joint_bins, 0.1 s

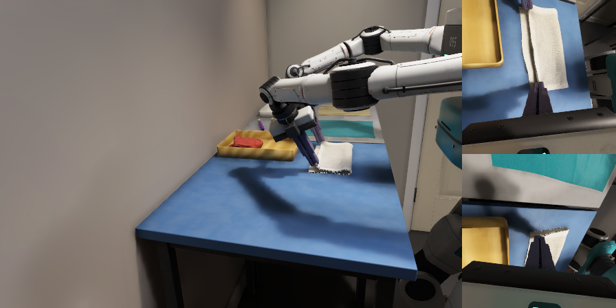R joints 94 47 -115 70 -56 88 -69, 446 -298 35, -40 27 -88, -91 1 41, 2. L joints 82 -3 -94 48 -64 86 -40, 452 -79 36, -41 -26 -88, -91 2 42, 2. Torso joints 324. Base. Camera 379 882 416, 31 -89 -34, -95 -31 -7

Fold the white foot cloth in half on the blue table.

127 127 128 126 128 128 127 0 128 127 128 125 128 129 126 1 128 128 128 128
